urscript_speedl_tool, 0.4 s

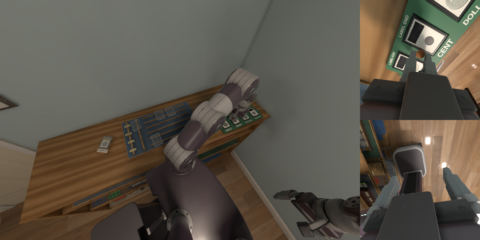R 400 542 -33, 0 100 0, 52 0 -85, 94. L 361 684 462, -1 100 0, 64 0 -76, 19. Base. Head 59 56. Camera 734, 0 83 55, 100 0 0

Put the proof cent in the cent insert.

speedl(in_tool([0.000, 0.001, 0.000, 0.00, 0.00, 0.00]), a=5) # right
rq_move(0) # right
speedl(in_tool([0.050, 0.028, 0.026, 0.01, -0.01, 0.23]), a=5) # left
rq_move(209) # left
set_base([0.000, 0.000, 0.000])
set_head([0.00, 0.00])
